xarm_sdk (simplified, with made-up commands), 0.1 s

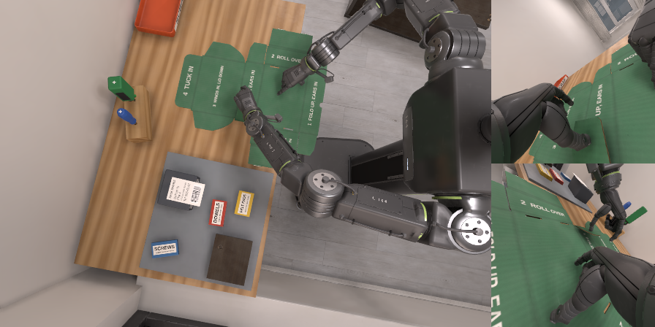R 399 -261 831, 2 1 -100, 88 47 2, 60, tips 13 -11 102, 13 86 104, 5 37 63, -8 33 56, -18 33 50. L 566 -195 874, 15 -32 -94, -38 85 -35, 39, tips 13 -4 104, 13 -76 105, 5 -37 63, -8 -34 55, -18 -32 50. Base. Camera 564 171 1865, -1 -13 -99, -100 -6 2
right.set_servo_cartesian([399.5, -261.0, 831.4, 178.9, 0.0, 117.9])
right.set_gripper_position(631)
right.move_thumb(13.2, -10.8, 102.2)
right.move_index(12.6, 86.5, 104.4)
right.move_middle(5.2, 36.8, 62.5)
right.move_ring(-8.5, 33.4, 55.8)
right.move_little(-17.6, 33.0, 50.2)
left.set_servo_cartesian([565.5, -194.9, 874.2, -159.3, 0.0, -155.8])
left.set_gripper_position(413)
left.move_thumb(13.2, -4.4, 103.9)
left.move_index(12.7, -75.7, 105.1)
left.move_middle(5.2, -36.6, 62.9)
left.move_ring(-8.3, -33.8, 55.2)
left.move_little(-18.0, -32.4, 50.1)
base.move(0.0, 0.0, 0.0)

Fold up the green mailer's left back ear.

right.set_servo_cartesian([399.8, -260.6, 827.3, 178.7, -0.1, 117.8])
right.set_gripper_position(466)
right.move_thumb(15.0, -6.6, 103.2)
right.move_index(12.6, 75.5, 107.4)
right.move_ring(-8.5, 33.5, 55.7)
right.move_little(-17.2, 33.0, 50.1)
left.set_servo_cartesian([550.1, -155.9, 905.6, -156.6, -0.1, -152.8])
left.set_gripper_position(416)
left.move_thumb(13.5, -4.0, 103.8)
left.move_index(12.8, -75.8, 104.8)
left.move_middle(5.3, -36.6, 63.2)
left.move_ring(-9.1, -33.8, 55.7)
left.move_little(-17.9, -32.3, 50.1)
base.move(-0.1, -0.2, 0.0)
